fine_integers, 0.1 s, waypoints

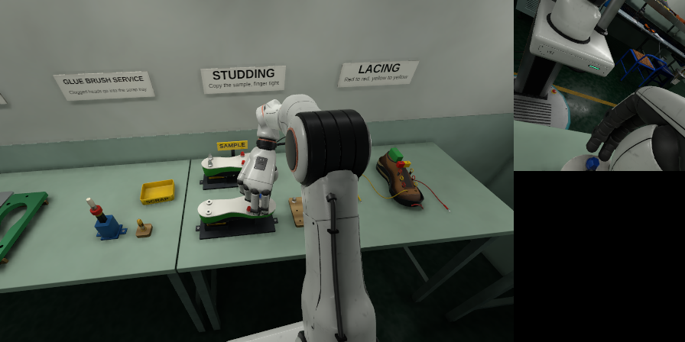R 524 -2 145, 0 0 -100, -85 52 0, 23, tips 21 44 177, 34 88 178, 9 87 178, -14 57 86, -31 57 78. Base. Camera 24 138 761, 73 -17 -67, -22 -97 0
52387,-188,14518,15326,-27383,2,2257,2137,4373,17658,3375,8788,17770,867,8734,17783,-1379,5734,8587,-3108,5677,7751,0,0,0

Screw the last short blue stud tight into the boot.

52393,-128,14480,16848,-26462,-3,2151,2131,4572,17659,3373,8750,17769,889,8729,17783,-1379,5634,9087,-3009,5649,8143,-9,-11,0
